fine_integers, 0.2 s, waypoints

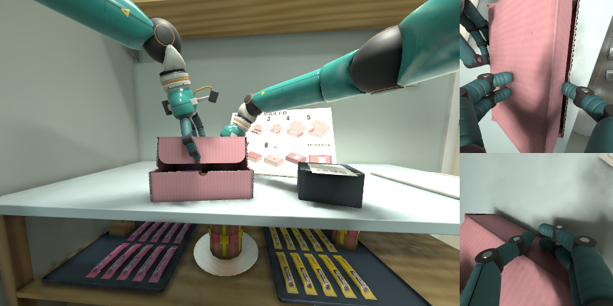R 699 -36 853, 12 53 -84, 32 -82 -47, 6, tips 0 -12 145, 12 11 147, -12 11 147. L 575 12 912, 24 -27 -93, -96 4 -26, 64, tips 0 41 138, 12 -38 139, -12 -41 138. Base. Head -8 6. Camera 183 -13 948, 98 -14 -11, -14 -99 0
69936,-3582,85307,-25673,-3741,-2728,594,0,-1202,14544,1151,1122,14666,-1152,1083,14700,57483,1166,91232,20924,-22690,5734,6363,0,4131,13767,1152,-3825,13851,-1151,-4057,13818,0,0,0,-1380,1059

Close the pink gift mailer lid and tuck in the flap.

70001,-3617,85239,-25675,-3737,-2725,614,0,-1163,14515,1151,1117,14603,-1152,1080,14619,56943,1240,90004,20911,-22676,5792,4862,0,3759,13762,1152,-3818,13859,-1151,-3676,13835,-9,0,-1,-1384,1061
